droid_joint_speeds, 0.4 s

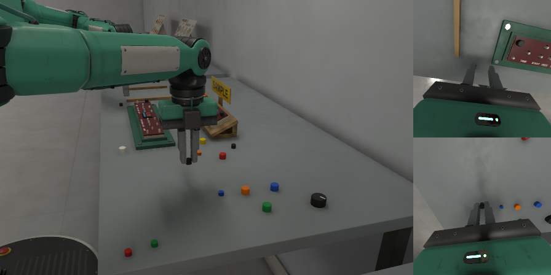R joints 80 70 -88 110 -96 84 -49, 519 -393 875, 0 1 -100, 100 -1 0, 12. L joints 69 63 -81 129 76 -88 66, 431 267 861, 0 0 -100, 0 -100 0, 31. Torso joints 593. Base. Camera 374 -1029 1179, 26 89 -37, 96 -28 0

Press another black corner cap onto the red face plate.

[0.00, -0.36, -0.02, 0.30, -0.09, 0.07, 0.66, 1.00, -0.12, 0.15, -0.06, 0.08, -0.15, 0.12, -0.05, 0.72, 0.001, 0.000, 0.000, 0.000]
